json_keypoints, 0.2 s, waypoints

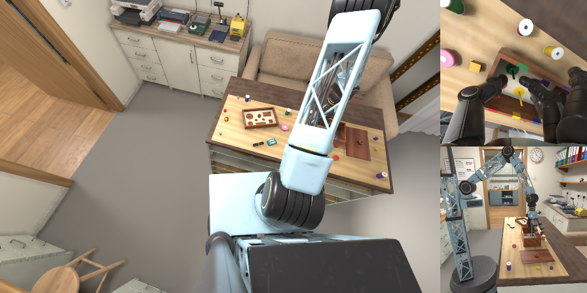R 552 -425 97, 1 -7 -100, 9 -99 7, 22, tips 0 -24 176, 30 111 167, 0 21 179, -30 111 168. Camera 1 200 951, 43 -2 -90, -5 -100 0
{"arm": {"points": [551.5, -416.8, 216.8, 550.5, -403.7, 95.7, 554.5, -445.6, 98.5], "thumb": [0.0, -24.1, 176.3], "index": [30.3, 111.0, 166.9], "middle": [0.0, 21.3, 179.1], "ring": [-30.3, 111.3, 167.5]}}

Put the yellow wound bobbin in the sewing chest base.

{"arm": {"points": [551.6, -416.9, 222.6, 550.7, -403.0, 101.5, 554.4, -446.5, 104.4], "thumb": [0.0, -24.9, 176.2], "index": [30.3, 121.0, 159.9], "middle": [0.0, 22.3, 179.1], "ring": [-30.3, 122.3, 159.5]}}
